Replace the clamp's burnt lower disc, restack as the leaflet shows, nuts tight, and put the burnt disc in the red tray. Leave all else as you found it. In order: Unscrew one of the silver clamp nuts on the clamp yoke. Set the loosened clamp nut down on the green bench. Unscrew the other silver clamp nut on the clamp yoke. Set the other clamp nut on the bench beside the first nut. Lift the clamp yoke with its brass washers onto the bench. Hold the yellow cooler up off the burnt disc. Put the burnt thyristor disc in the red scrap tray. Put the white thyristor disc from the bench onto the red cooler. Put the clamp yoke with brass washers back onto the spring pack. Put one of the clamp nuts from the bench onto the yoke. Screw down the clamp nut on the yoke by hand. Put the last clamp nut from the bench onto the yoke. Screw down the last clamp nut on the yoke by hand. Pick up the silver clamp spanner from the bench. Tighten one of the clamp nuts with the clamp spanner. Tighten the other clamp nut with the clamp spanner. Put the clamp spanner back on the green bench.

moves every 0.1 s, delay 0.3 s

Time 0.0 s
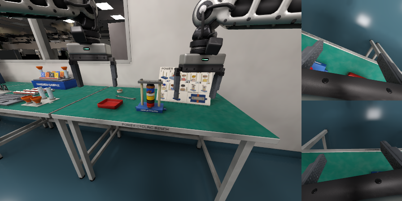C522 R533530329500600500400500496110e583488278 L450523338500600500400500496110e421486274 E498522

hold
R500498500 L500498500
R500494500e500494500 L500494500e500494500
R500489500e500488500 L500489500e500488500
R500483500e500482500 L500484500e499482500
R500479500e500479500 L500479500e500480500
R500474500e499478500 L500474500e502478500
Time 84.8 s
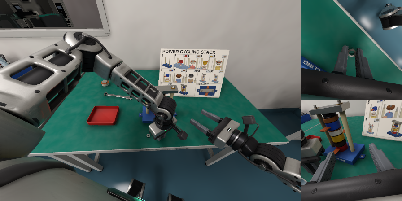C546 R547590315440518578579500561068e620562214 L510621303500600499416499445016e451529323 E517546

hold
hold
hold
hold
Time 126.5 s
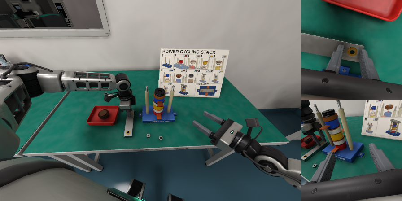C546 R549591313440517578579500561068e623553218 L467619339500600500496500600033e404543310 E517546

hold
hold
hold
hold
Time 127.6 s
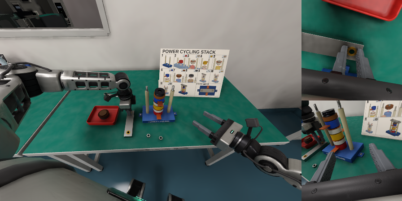C546 R549591313440517578579500561068e623553218 L467617339500600500496500600019e404542310 E517546

L500494500
hold
hold
L501503500
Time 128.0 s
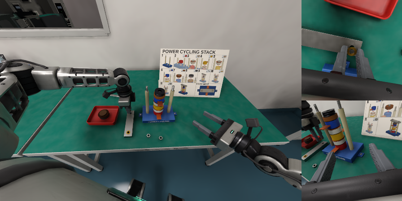C546 R549591313440517578579500561068e623553218 L467613339500600500496500600019e403541310 E517546

L502506500
L502511500
L501513501
L500511500
L500507500
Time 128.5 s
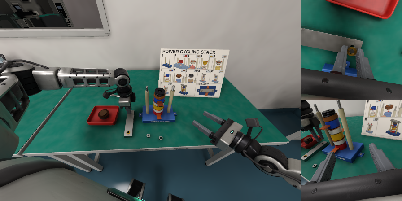C546 R549591313440517578579500561068e623553218 L468614339500600500496500600019e404542310 E517546

L500504500
L500503500
hold
L500501500500500500511
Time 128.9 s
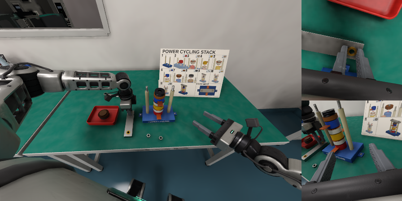C546 R549591313440517578579500561068e623553218 L468618339500600500496500600019e405544310 E517546

hold
hold
hold
L500499500
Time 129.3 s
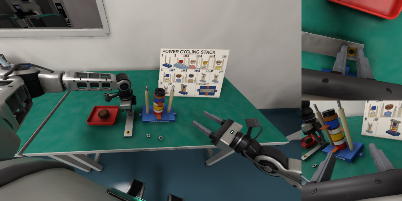C546 R549591313440517578579500561068e623553218 L468619339500600500496500600030e405544310 E517546

L500495500
L500490500
L500486500
L500484500
L500485500
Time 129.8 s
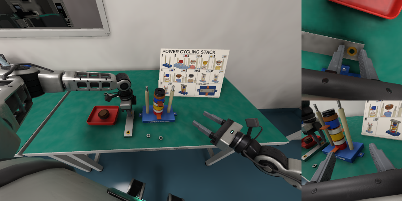C546 R549591313440517578579500561068e623553218 L468618339500600500496500600030e404543310 E517546

L500488500
L500493500
hold
hold
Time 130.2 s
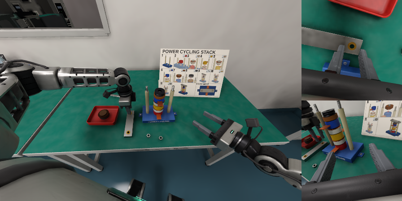C546 R549591313440517578579500561068e623553218 L468611339500600500496500600030e403541310 E517546

L500500500
L500500498500501500504
L500500490500507500500
L501500478500516500510
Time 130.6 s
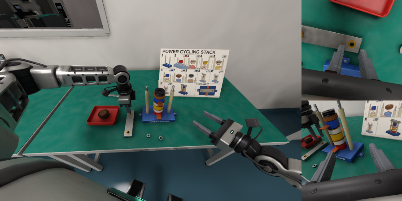C546 R549591313440517578579500561068e623553218 L468610339500600500496500600030e403541310 E517546

L502500461500530501500
L502500448500541501510e491496494
L502500447500547500500
L502500457500548500504
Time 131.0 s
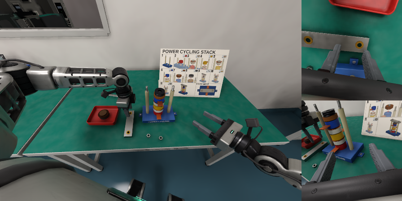C546 R549591313440517578579500561068e623553218 L468610329500600500520500598044e401541308 E517546

L501500478499547500500
L500500500499545500500
L499500522499540500500
L499500536500535500500
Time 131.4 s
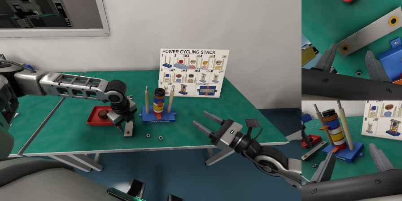C546 R549591313440517578579500561068e623553218 L469610312500600500578500562058e399540306 E517546

L499499535500528500500e505493505
L499499527500521500503
L499499515500511500500
L500500505500504500500
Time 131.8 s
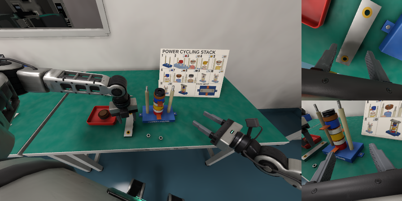C546 R549591313440517578579500561068e623553218 L469610324500600500599500515058e400538308 E517546

L500500501
hold
hold
hold
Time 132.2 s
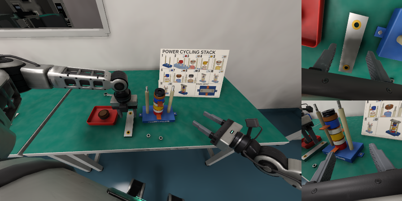C546 R549591313440517578579500561068e623553218 L468610328500600500600500504061e401538309 E517546

L500508495
L500516491500500500495
L500524490
L501527493
L500522496
L500513499
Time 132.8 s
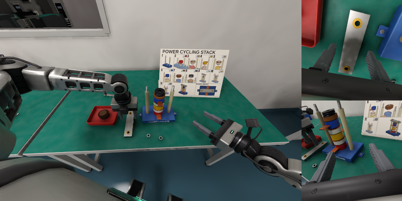C546 R549591313440517578579500561068e623553218 L468614325500600500600500505056e401540308 E517546

L500505500
hold
hold
L500500500501500500460
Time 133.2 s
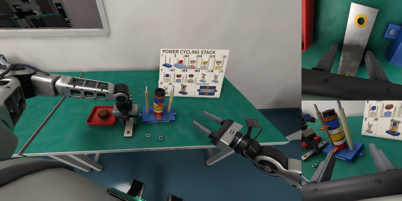C546 R549591313440517578579500561068e623553218 L468622324500600500600500505056e402543309 E517546

L500500500501500500460
L500500500500500500460
L500500500500500500490
L500499500500500500490
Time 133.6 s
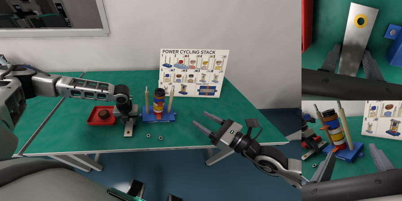C546 R549591313440517578579500561068e623553218 L469622324500600501600500505040e402543309 E517546

L500496500500500500490
L500491500
L500485500
L501483500
L500485500
L500489500
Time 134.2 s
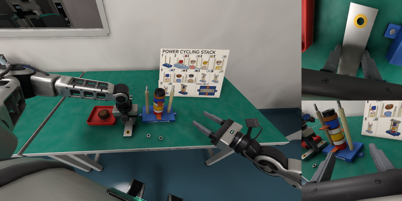C546 R549591313440517578579500561068e623553218 L468620324500600500600500505040e402542308 E517546

hold
hold
hold
L502493499500497500500
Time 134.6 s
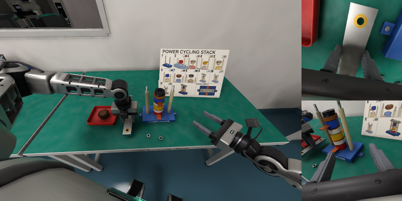C546 R549591313440517578579500561068e623553218 L468616324500600500600500505040e401541308 E517546

L503486498500494500500
L505474495500489500500
L507465493500484500500
L508458492500480500500e502484503
L509454491500478500500e504482504
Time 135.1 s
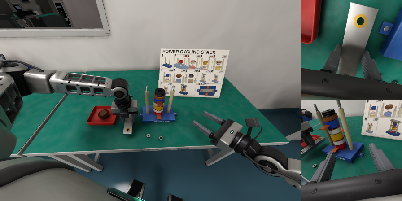C546 R549591313440517578579500561068e623553218 L469613323500600500599500511040e401539308 E517546

L510453490500477500500e503483504
Re500499501 L510453490500477500500e506482505
L511454492500476500500e509481506
L514456495500475500500e513481508
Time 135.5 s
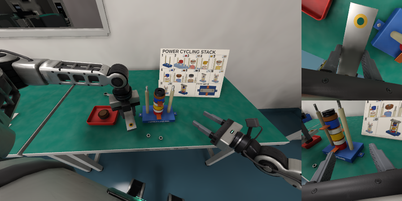C546 R549591313440517578579500561068e623552218 L473595320500600500592500540040e402532309 E517546

L516460499500475500500e516482509
L518465503500474499500e519484509
L523469509500474499500e523483510
L528473515500475500500e529483512
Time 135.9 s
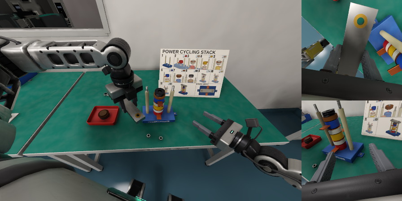C546 R549591313440517578579500561068e623553218 L478577317500600500571500570040e407525313 E517546

L532481523500476500500e533486512
L534488528501476500500
L535494531501476500500
L534497531501477499500
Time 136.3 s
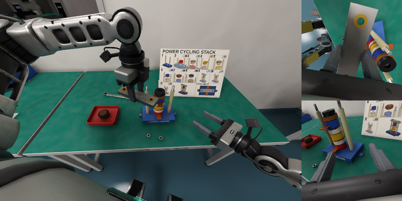C546 R549591313440517578579500561068e623552218 L488565322500600500540501592040e419518317 E517546

L529500526500480499500
L522502520500484500500
L513507513501491500500
L507511507
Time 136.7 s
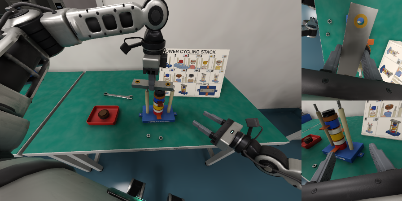C546 R549591313440517578579500561068e623552218 L502563335500600500506500600040e434517321 E517546

L502510503
L500506501
L499504500
L500503499
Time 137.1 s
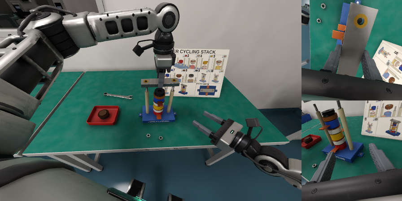C546 R549591313440517578579500561068e623552218 L508567339500600500495500600040e438519322 E517546

L500502499
hold
hold
hold
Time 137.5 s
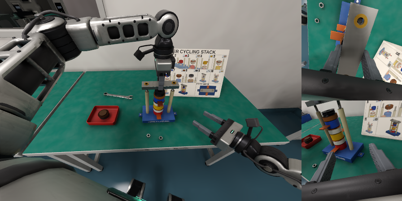C546 R549591313440517578579500561068e623552218 L508570340500600500495500600040e438520322 E517546

L500497500
hold
L500500500
L500503500
L500505499
L500505499
L500505499e499500500
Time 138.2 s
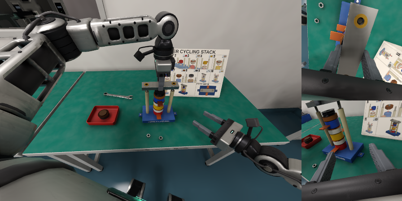C546 R549591313440517578579500561068e623552218 L508571340500600500495500600040e438521322 E517546

L500505500e499500500
L500504500e500501500
L500503500e500502500
L500500500
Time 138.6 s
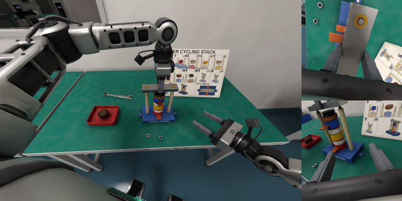C546 R549591313440517578579500561068e623552218 L508575339500600500495500600040e438522323 E517546

hold
R500500500
hold
L500501499500500500516
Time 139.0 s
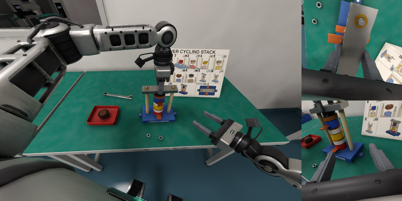C546 R549591313440517578579500561068e623552218 L508576340500600500495500600040e438522323 E517546

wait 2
L499501500
L499500500
L500494500
L500486500
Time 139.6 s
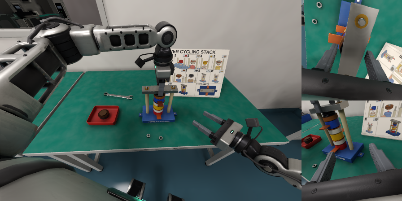C546 R549591313440517578579500561068e623552218 L508576340500600500495500600056e438522323 E517546

L497478500
L493475500
L491478499
L491485499
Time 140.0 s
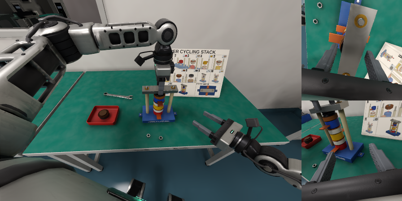C546 R549591313440517578579500561068e623552218 L508572340500600500495500600056e437520322 E517546

L495492500
hold
hold
L501500490500496500497e499495499
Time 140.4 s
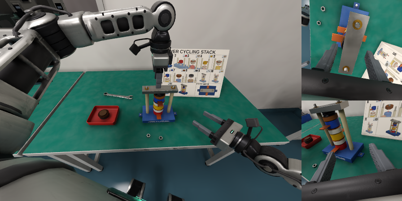C546 R549591313440517578579500561068e623552218 L504564339500600500495500600056e435517322 E517546

L503500477500491500492
L506499461500486500500
L508501448500481500494
L509507444500477500500
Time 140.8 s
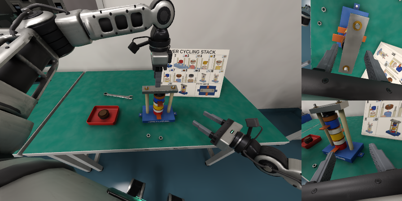C546 R549591313440517578579500561068e623552218 L504564336500600500491500600048e434516321 E517546

L508516446500475500496e510497501
L506532457499473500500e511503502
L505547469499471499500
L503557482499472499500
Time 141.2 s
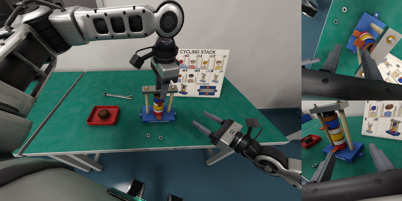C546 R549591313440517578579500561068e623552218 L508566315500600501463499593038e437515321 E517546

L501559492500475500495
L500560498500477500500
L500557500500479499500
L500545500500484499500
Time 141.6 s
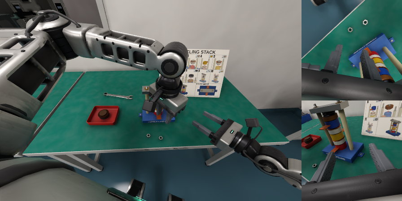C546 R549591313440517578579500561068e623552218 L509586304500600500429500570033e441524323 E517546

L500530500500489500500e503514500
L500515500500494500500
hold
hold
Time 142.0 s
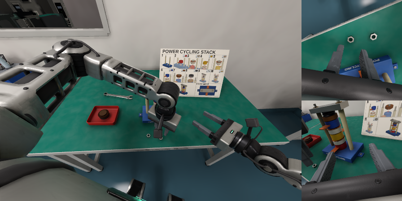C546 R549591313440517578579500561068e623552218 L509608303500600500413500549033e443535323 E517546

hold
hold
hold
L501508500500501500500
L502517500500502500495
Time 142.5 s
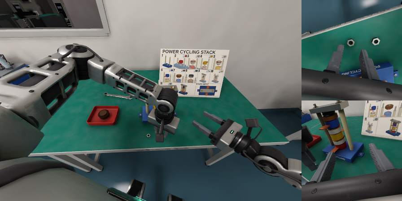C546 R549591313440517578579500561068e623553218 L509610303500600500411500546033e443535323 E517546

L501525499
L501527499
L500521499
L500512500
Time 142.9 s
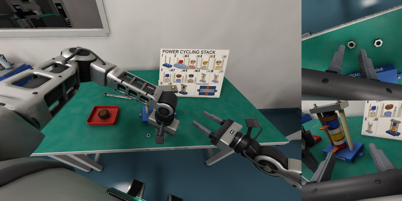C546 R549591313440517578579500561068e623553218 L510616303500600500412500547028e444539323 E517546

L500505500
hold
hold
L500500500500500500472
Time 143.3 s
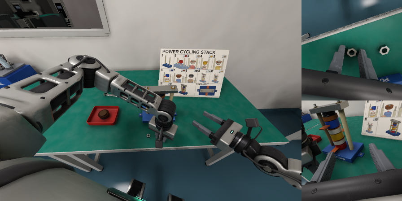C546 R549591313440517578579500561068e623552218 L510623303500600500412500547028e445543323 E517546

hold
hold
hold
L500498500
L500493500
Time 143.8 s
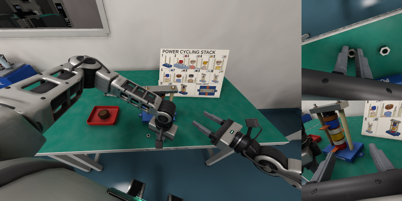C546 R549591313440517578579500561068e623552218 L510623303500600500412500547016e445543323 E517546

L500488500
L500486500
L500487500
L500492500
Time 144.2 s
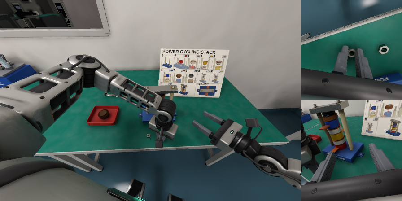C546 R549591313440517578579500561068e623552218 L510620303500600500412500547016e445541323 E517546

hold
hold
hold
L502488501500495500500
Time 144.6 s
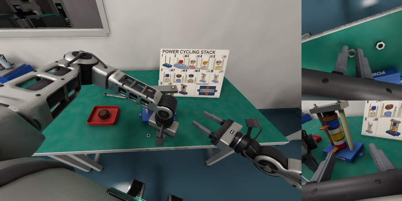C546 R549591313440517578579500561068e623552218 L510617303500600500412500547016e444539323 E517546

L505474502500489500500e500484502
L508457504500481500500e501475502
Re500499501 L510445506500475500500e502471501
L511439510500471500500e504469499
L512440515500469500500e505470498
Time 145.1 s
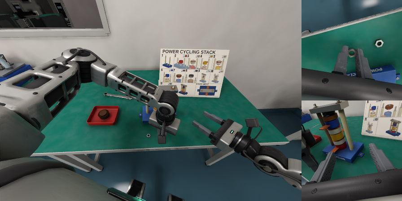C546 R549591313440517578579500561068e623552218 L511609304500600500407500537016e445533324 E517546

L513444526500467500500e505471497
L512451537500467500500
L511461547500469500500
L511468553500470500500
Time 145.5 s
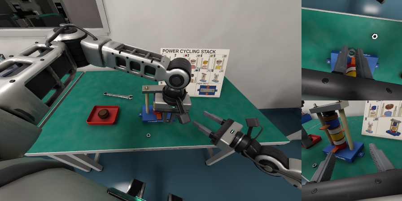C546 R549591313440517578579500561068e623552219 L516583309500600500400500494016e446520323 E517546

L509477551500472500500
L507485544501476500500
L505499529501485500500
L503511515
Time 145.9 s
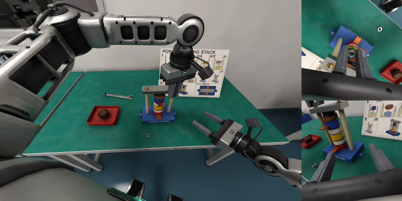C546 R549591313440517578579500561068e623552219 L521567330500600499414499450016e450515322 E517546

L501514506
L500510502
L500507500
L500506500
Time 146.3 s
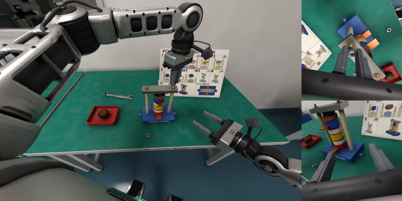C546 R549591313440517578579500561068e623552219 L523568340500600500424500435016e453516322 E517546

L499504500
L499502500500504500500
L499501500500523500500e499499500
L499501500500543500500
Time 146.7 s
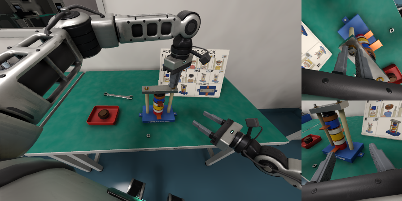C546 R549591313440517578579500561068e623552219 L523570340500600500424500435016e453518322 E517546

L499501500500554500500
L499501500500556500500e501503501
L499500500500556500500
L499500500500556500500
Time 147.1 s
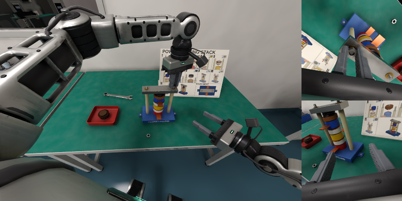C546 R549591313440517578579500561068e623552219 L523571340500600500404500472016e453519322 E517546

L499500500500556500500
L499500500500556500500e500501500
L499500500500556500500
L499500500500556500500
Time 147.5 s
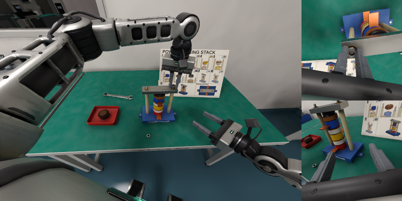C546 R549591313440517578579500561068e623552219 L523571340500600500414500552016e453521323 E517546

L499500500500556501500
L499500500501555501500e500500500
L499500500500555500500
L499500500500556500500
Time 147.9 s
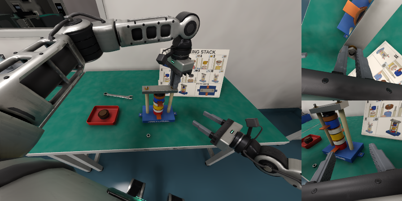C546 R549591313440517578579500561068e623552218 L523570340500600500480500598016e453521323 E517546

L499500500500556500500e499501500
L499500500500556500500
L499500500500556500500
L499500500500556501500
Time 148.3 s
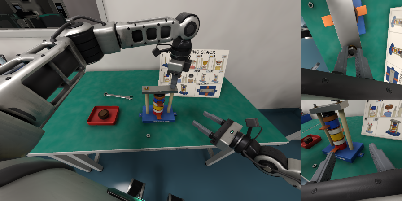C546 R549591313440517578579500561068e623552219 L523571340500600500558500581016e453522323 E517546

L499500500500556501500e501501500
L499500500500556500500
L499500500500555500500
L499500500500555500500e500499500
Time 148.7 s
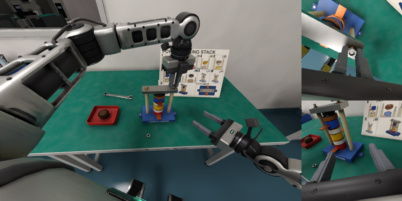C546 R549591313440517578579500561068e623552219 L523571340500600500599500513016e453523323 E517546

L499500500500556500500
L499500500500552500500
L499500500500533500500
L499500500500513500500
